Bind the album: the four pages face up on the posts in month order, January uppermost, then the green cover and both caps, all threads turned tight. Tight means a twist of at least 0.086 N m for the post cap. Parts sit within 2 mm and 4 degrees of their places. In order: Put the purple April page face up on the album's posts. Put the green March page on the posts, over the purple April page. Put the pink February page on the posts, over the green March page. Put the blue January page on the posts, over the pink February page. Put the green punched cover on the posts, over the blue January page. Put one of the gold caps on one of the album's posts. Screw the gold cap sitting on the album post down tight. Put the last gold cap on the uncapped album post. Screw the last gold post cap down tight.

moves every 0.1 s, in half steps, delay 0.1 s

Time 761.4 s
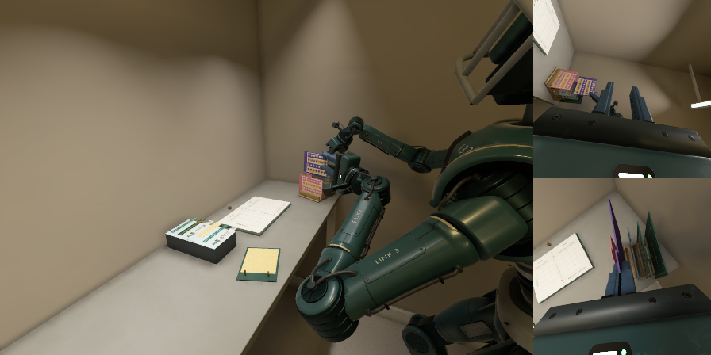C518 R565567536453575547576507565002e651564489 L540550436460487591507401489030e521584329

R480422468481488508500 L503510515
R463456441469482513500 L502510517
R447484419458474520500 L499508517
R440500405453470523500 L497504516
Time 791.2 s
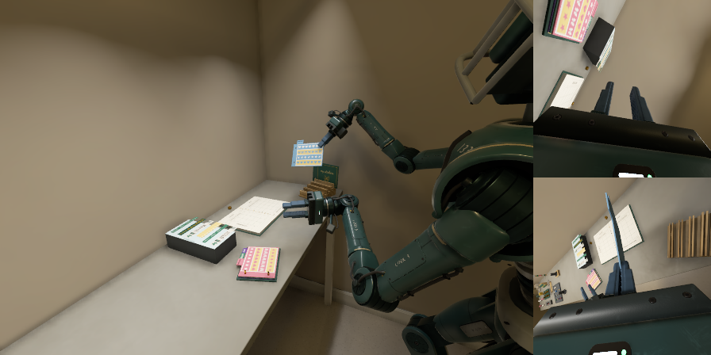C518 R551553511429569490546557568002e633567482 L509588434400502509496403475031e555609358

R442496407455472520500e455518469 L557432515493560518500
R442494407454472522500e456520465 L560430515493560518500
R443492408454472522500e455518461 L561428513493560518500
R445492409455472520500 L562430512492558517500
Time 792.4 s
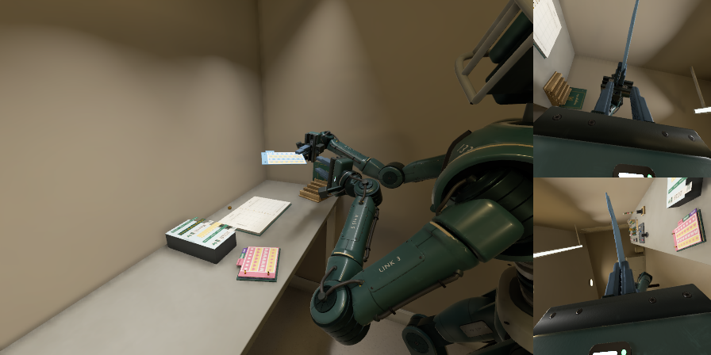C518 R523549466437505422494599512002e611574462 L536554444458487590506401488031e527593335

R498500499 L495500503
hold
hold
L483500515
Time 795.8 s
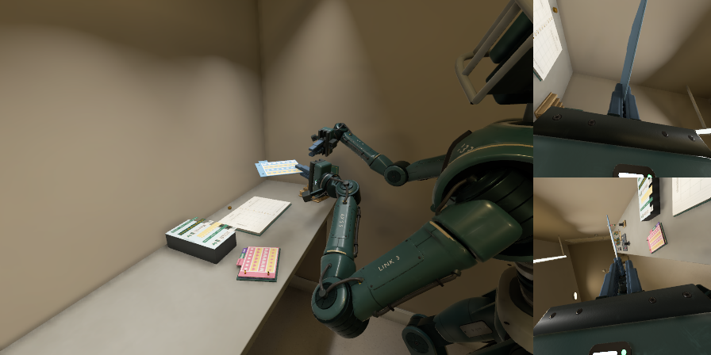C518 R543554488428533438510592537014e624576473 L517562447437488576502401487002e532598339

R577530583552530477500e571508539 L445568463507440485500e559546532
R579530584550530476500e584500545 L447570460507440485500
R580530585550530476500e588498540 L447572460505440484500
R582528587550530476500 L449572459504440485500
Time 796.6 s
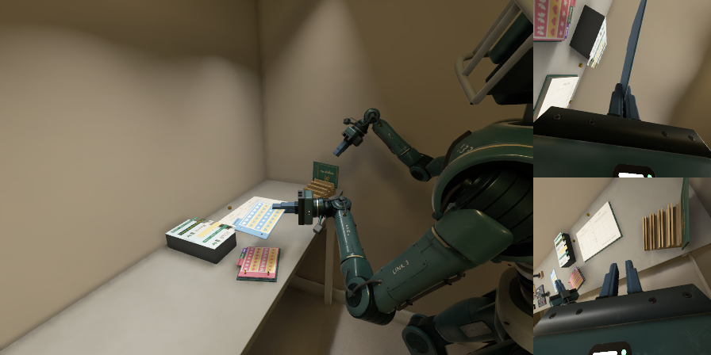C518 R577566524438576517561534571014e657576486 L496591429400503499498403477002e552608357

R571524575542526480500e560504502 L471564472503460490500
R551532564534520484500e545508498 L481568482503474493500
R528544551524514489500 L489566488501484496500
R505556535512508494500 L497554495
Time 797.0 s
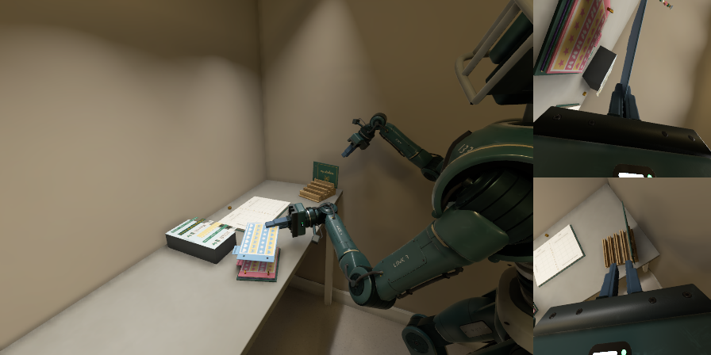C518 R589573538452575546575508566014e667578485 L491605425403508477498403474002e555608363

R493554525505504497500 L500538500
R490540515 L502522501501500498500
R494522508 L500508500
hold
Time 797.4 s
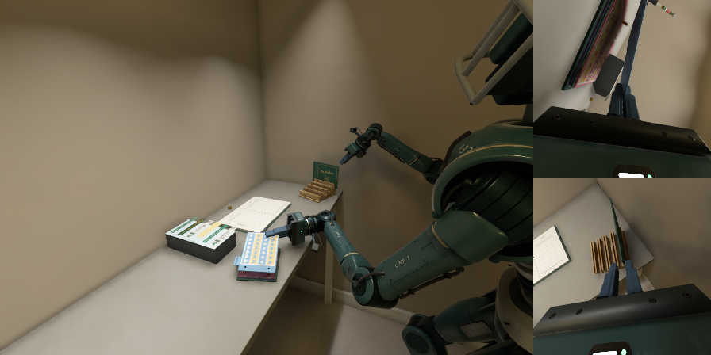C518 R587581542454574548576505565014e668581484 L492611424403509476498404473002e557608363

hold
hold
R491514508 L496508502
R482526516 L492514504498498499500
R478532521 L493516505
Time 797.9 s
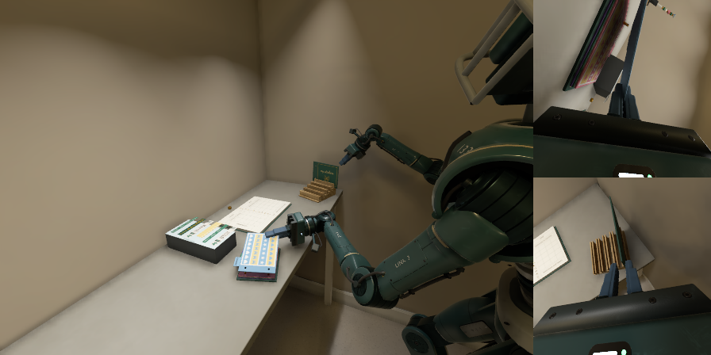C518 R586583543454575548576505565014e666582483 L491612424403509476498404474002e557608364

R481532521 L499512502
R482530519 L501508498503500500500
R483526515 L500506497506500499500
R490514510 L498502499506500499500
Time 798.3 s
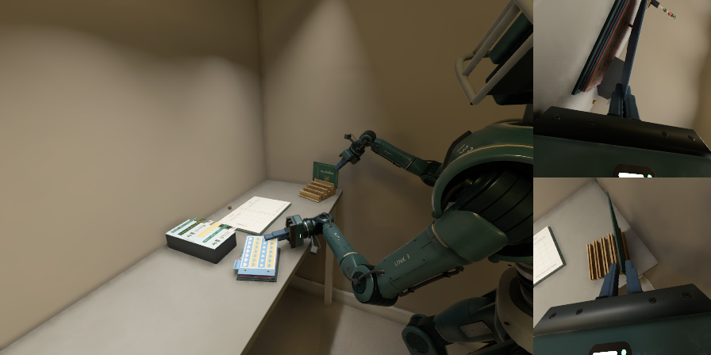C518 R582590547454575548576505565014e663582483 L490614425404510476497404473002e557608364

hold
R500500500
R500500500500500500486
hold
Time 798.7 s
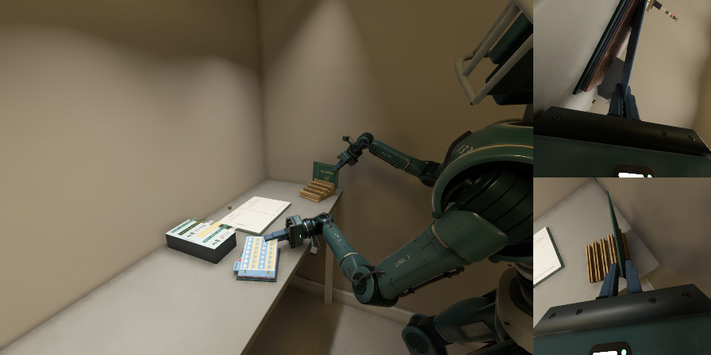C518 R581591548454575548576505565013e663582483 L490614425404510476497404471002e557608364

R500500500
hold
hold
hold
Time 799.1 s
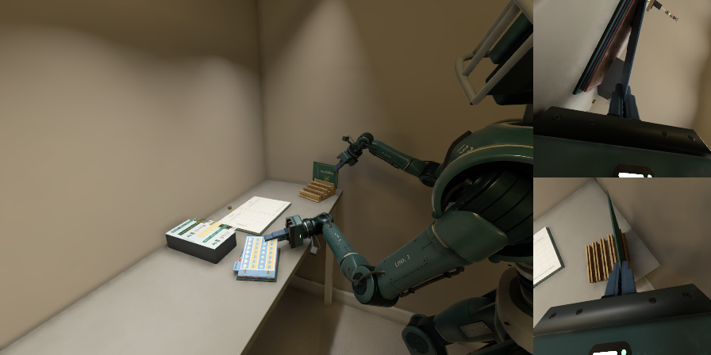C518 R581591548454575548576505565002e663582483 L490614425404510476497404471002e557608364

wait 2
R502482501 L500500500500500500540
R502462501 L500500500500500500540
R503444503 L500500500500500500540
R502434501 L500500500500500500540
R500422497497498503500 L500500500500500500536
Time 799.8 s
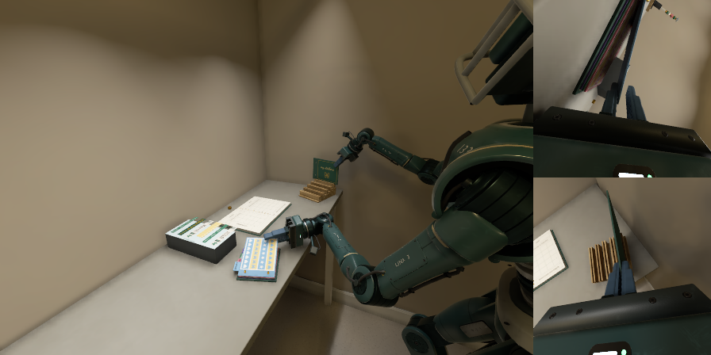C518 R581583548454575548576505565002e661578485 L490614425404510476497404471025e557608364

R492420488493496505500e472466513 L502500501
R475440464482490509500 L514500511
R455464441473484511500 L528500523500500500483
R445480428467480515500 L535494530
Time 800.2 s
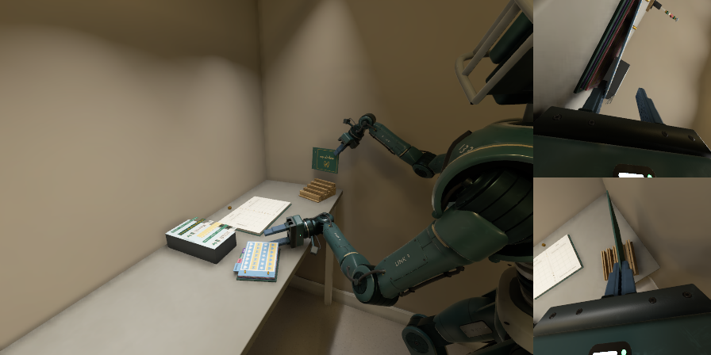C518 R578569543448576538572515568002e654572487 L492614426404510476497404471056e559608366

R440482421463478517500 L536484529
R440484418462478518500 L531454520
R441484417462478518500e453506485 L527426511499504502500
R441484417462476518500e451508481 L531416510498518506500
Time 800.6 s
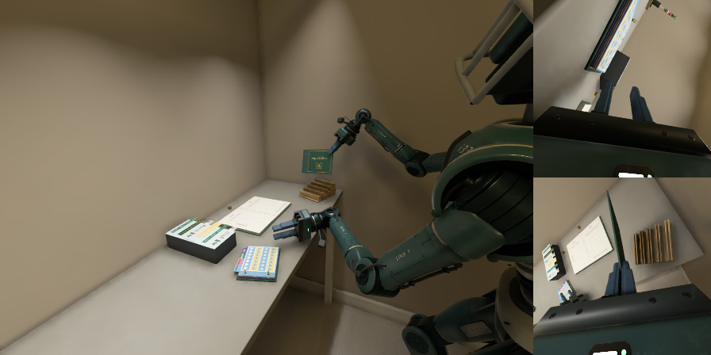C518 R565565526435575508557542571002e645572485 L499607431403510476497404471031e561606370

R443482418463478517500e453506482 L536422509495532509500e480514461
R443482418463478517500e454506481 L544426512496544512500e474518443
R443482418463478517500e455508476 L553430514493554515500
R445480419463478517500e455508474 L559430517493560518500
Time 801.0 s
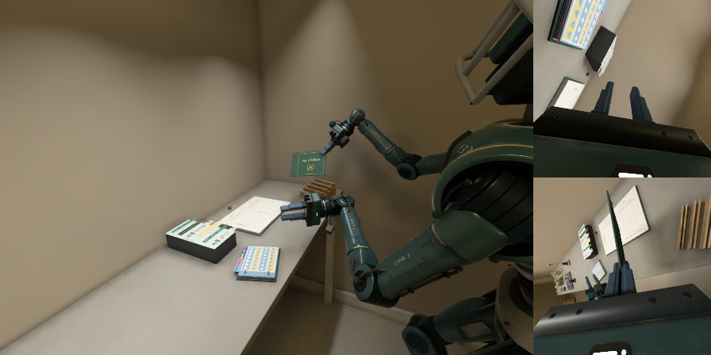C518 R551561506427562473536569563002e635574481 L509589434400502507496403476031e556610359

R446478420463478517500 L560430515493560518500
R445478419462478518500 L561428516493560518500
R446478420464478519500 L563430515493560515500
R448478422463478517500 L566430514495560516500
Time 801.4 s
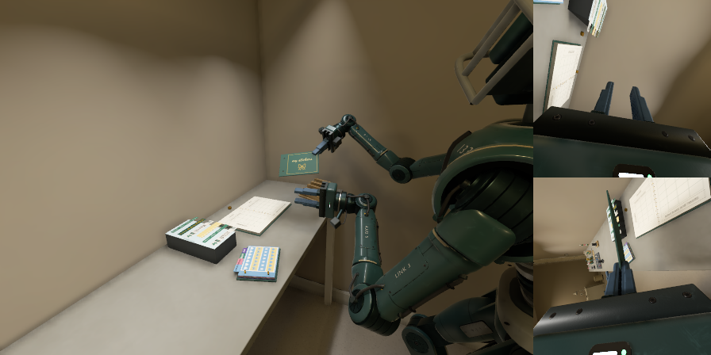C518 R541556491426544449519586548002e625575475 L521576438411494545498402482031e547609346

R448478422463478517500 L567430513493560518500e438464453
R451478427466480516500 L566434510495558516500
R456480434467480515500e456498459 L562438509493556515500
R465482448474484513500 L543450514496544512500
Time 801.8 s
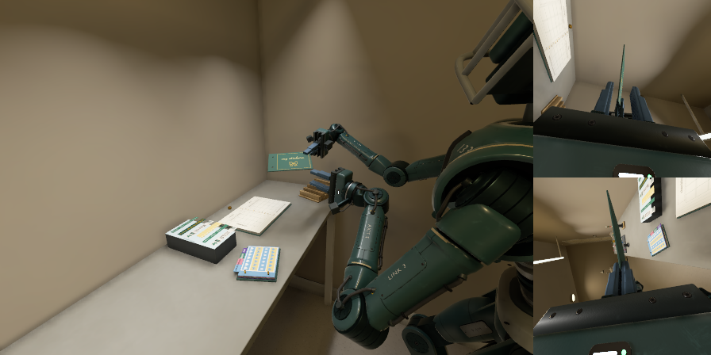C518 R530552475432519429501597525002e616575467 L535562440440488579503401487031e535601337

R473486460481490511500 L519460518498532509500
R483492476488494506500 L498476519499518504500
R492498488493496502500 L485488516499508502500
R497498495 L486496511
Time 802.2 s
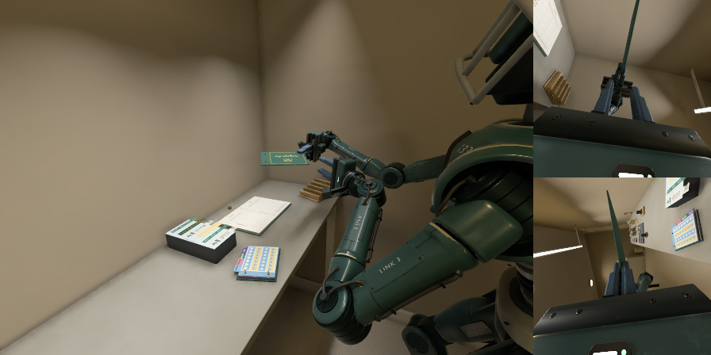C518 R525549467437506422494599512002e612574463 L538555444458487590505401488031e528594336

hold
hold
hold
L485500516
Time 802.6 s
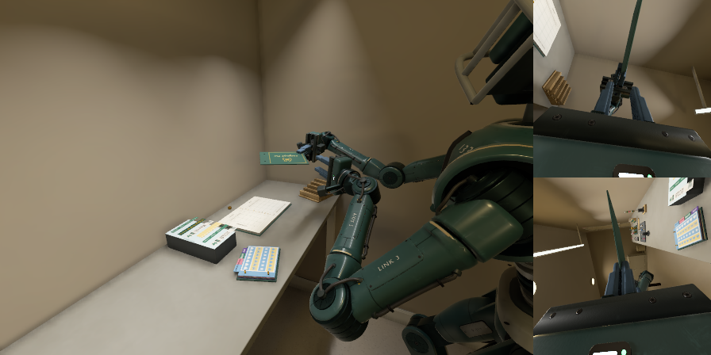C518 R525549467438505422494599512002e612574463 L537554445458487590505401489031e528594336

L469498529502500501500
L462496534
L463494529
L466494526
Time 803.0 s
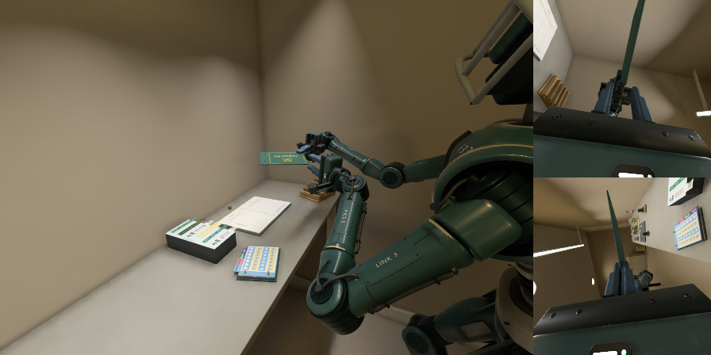C518 R525549467438505422494599512002e612574463 L530553451458487590506401488031e526592339

L468496523501500498500
L482498513
hold
hold
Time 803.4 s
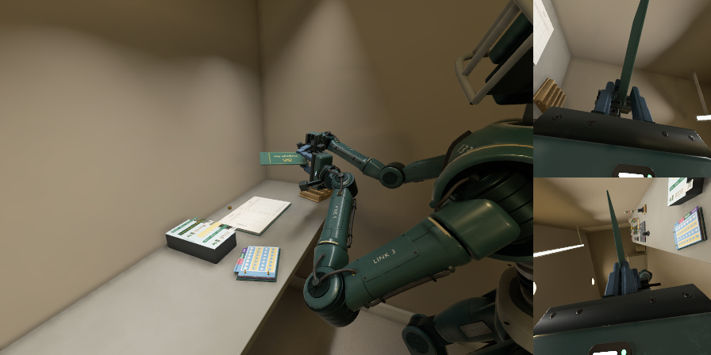C518 R525549467438505422494599512002e612574463 L525553454458486590505401487031e525591340

L500500500500498500470
hold
hold
hold
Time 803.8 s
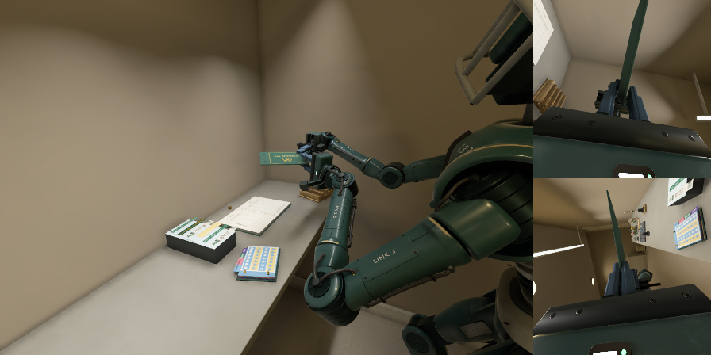C518 R525549467438505422494599512002e612574463 L525553454457486589505401487013e526591341

hold
hold
hold
hold
R500500500499500502520
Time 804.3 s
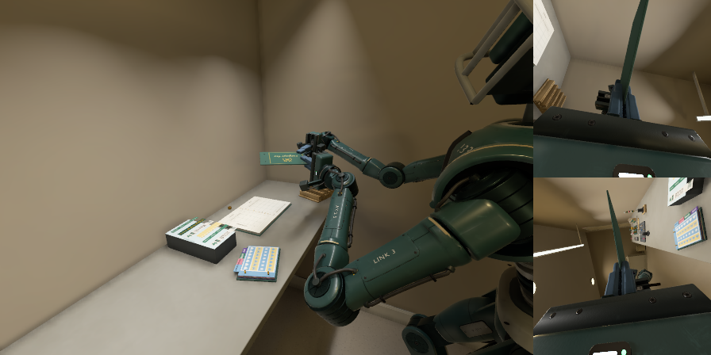C518 R525549467438505422494599512002e612574463 L525553454457487589505401488003e526591341

hold
hold
hold
hold
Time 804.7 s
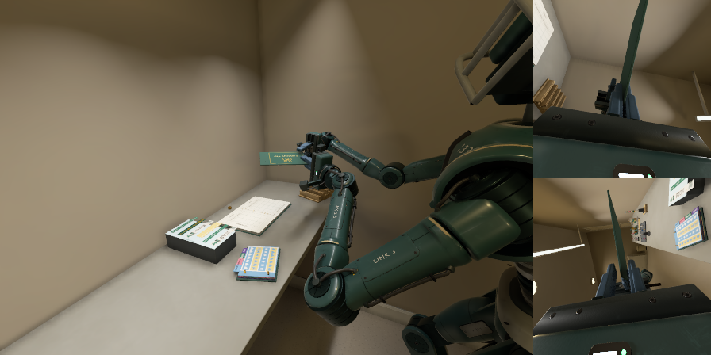C518 R525549467438504422493599511022e612574463 L525553454457486589505401487003e526591341

hold
R510500510
R523498529
R540500545504502498518 L499506492500496500500
R555506552514506496500 L493518477500488497500
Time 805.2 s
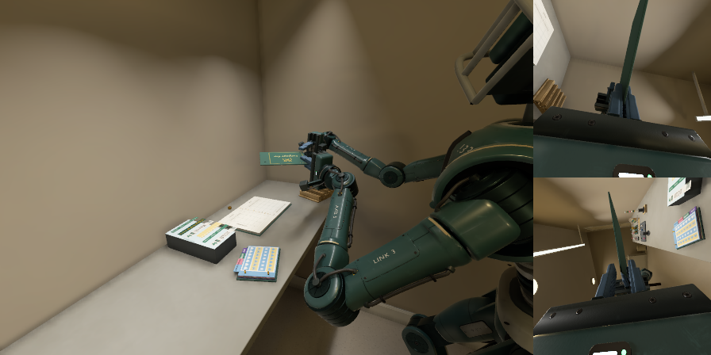C518 R529549472437506422493599512023e614574466 L525553454456487589505401488003e526591340

R565516547527512496500 L478534467502472494500
R568524537539518493500e552540519 L460552467505456491500e545548508
R570532528549524491500 L444566468506444487500
R571532529552526490500 L436572464505438484500
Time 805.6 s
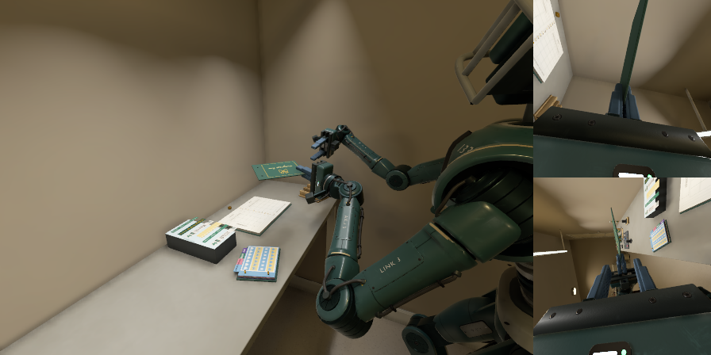C518 R544554481428528436502592539040e626582471 L517564446432488572502401486003e535600341

R574534529554524490500 L437576460505434484500
R576532530554524490500 L439578458505434484500
R577530532554526490500e574528513 L438580455505434484500
R579528533554526490500e575526509 L440580457505434484500e541510554
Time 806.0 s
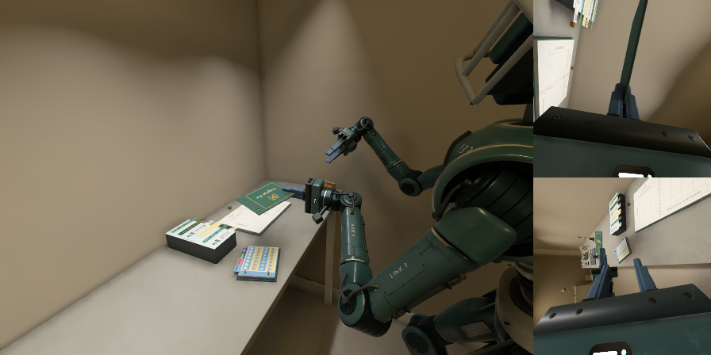C518 R560561487422554468520569570040e642589475 L504580437406495533499402482003e547608350

R579528533554524490500e581522509 L446580456505434484500e535502559
R579528533554524490500e584518504 L451572458505438484500e529494559
R580526534554524490500 L459574464504448485500
R579522533552524490500 L472574475503462490500
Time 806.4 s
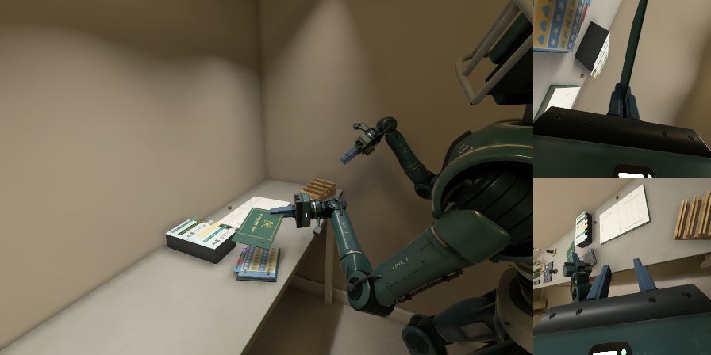C518 R577567495424565509539534585040e661593475 L494596429401505488498403477003e554607362

R571520529548522492500 L483572483502476494500
R562516525542520493500 L491564492501488496500
R548512521531516494500 L498548499
R533508514521510496500 L500528500
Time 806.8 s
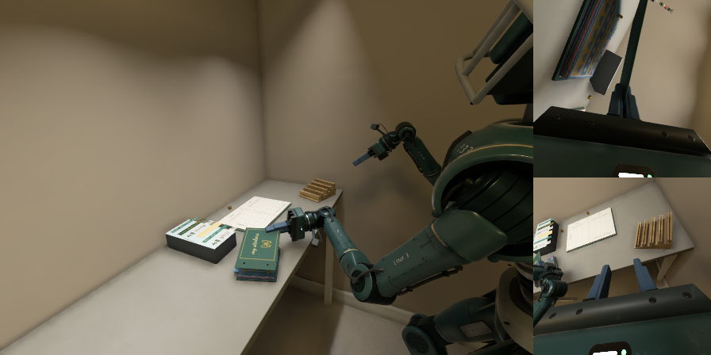C518 R591571500431561539553505585040e677595473 L492609426403508477498403475003e557607365

R519504508513506497500 L500512500
R507502503
hold
hold
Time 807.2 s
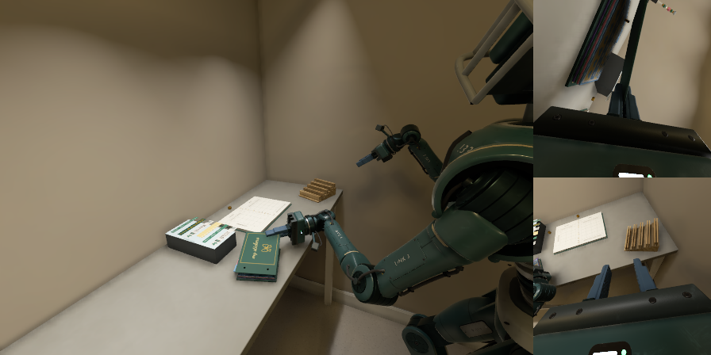C518 R593571501433560545556500583040e680595472 L492611426403509477497403475003e557608365

hold
L497506503500498500500
L495514506500496500500
L498516506500496500500
L499512502
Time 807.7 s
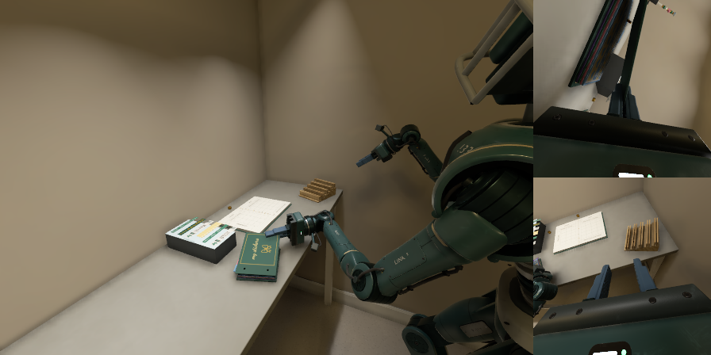C518 R593571501433560544555500583040e680595472 L491613427404509475498403475003e557607367

L500508500
hold
hold
hold
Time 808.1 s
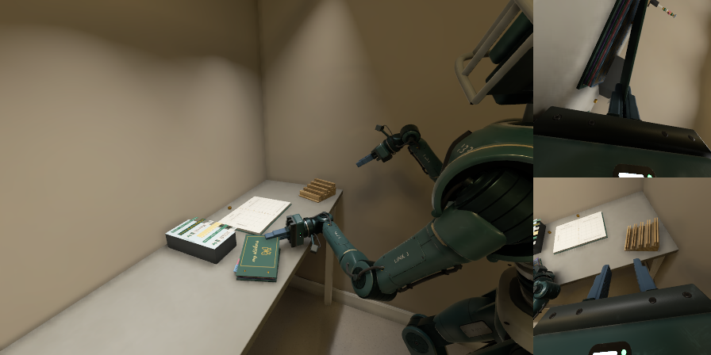C518 R593571501433560544555500583040e680595472 L491614427404509475498403475003e558607367

R502500501503498497500 L500500500500500500540
R503502503502494494500e500498503 L500500500500500500540
R506504505502490491500 L500500500500500500540
R508504506503486490500 L500498500500500500538
R509506508506484487500
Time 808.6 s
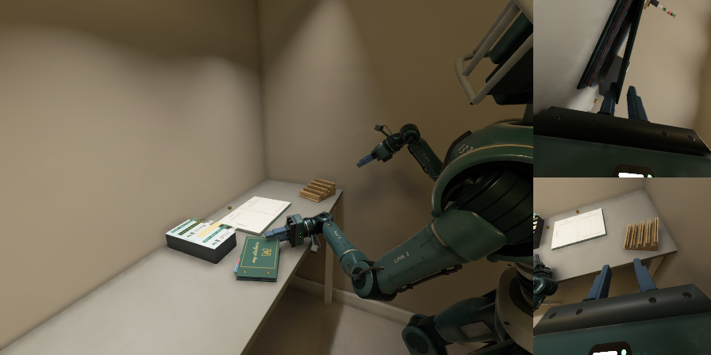C518 R594572502434563542551496586040e681593473 L491614427404509475498403475028e558607367

R510508510507480482500 L502500501
R511508512508476481500 L513500513
R514510514508474478500 L527498524500500500479
R517512517510472475500 L535492530
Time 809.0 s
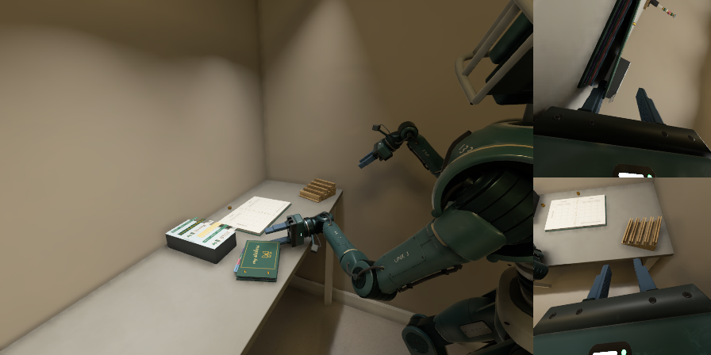C518 R596573504437569535535486592040e684588476 L493614429404509475498403475053e559606369

R519512518510468472500 L534482528
R520512516510464469500 L530452517
R522512520511462468500 L525424507494504501500
R524514522514462467500e499470517 L512426494482514503500
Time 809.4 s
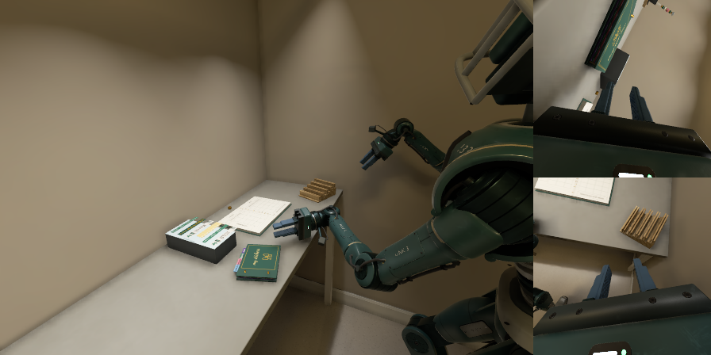C518 R600576508445580526507474596040e686580481 L500606433404509475497403476030e561605373

R524514522514462467500e496470517 L503444484468524505500
R524512522512460466500e504454521 L495456475455534505500
R524512522512462466500e506450521 L491462472447540508500e446514405
R525512523512462466500e506450518 L492464468440546511500
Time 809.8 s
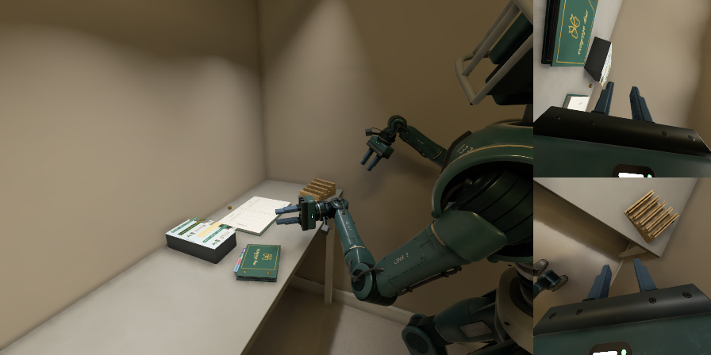C518 R606579513460589520472468591040e687572485 L500595430400502494497400502030e552609357

R525512523512462466500e500458516 L495464468436548510500
R525510523514462467500e500462513 L495464468434548508500
R525510523512462469500e494470511 L495464468436550510500
R525510526512462466500e492474509 L498464465436550510500
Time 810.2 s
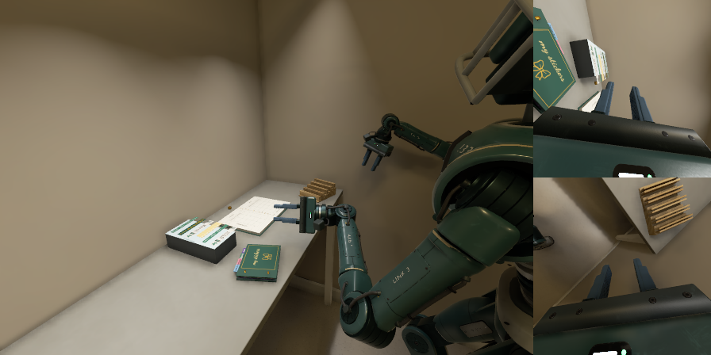C518 R611581517477595520441470575040e687563488 L499587423404502529512412546030e538604333

R524510524511462468500e492472509 L499466463436550510500
R522508523511464470500e494478508 L498468465434550508500
R521506522510468472500e493488505 L499472463435550507500
R518506519510470475500e493484505 L500472462435548507500
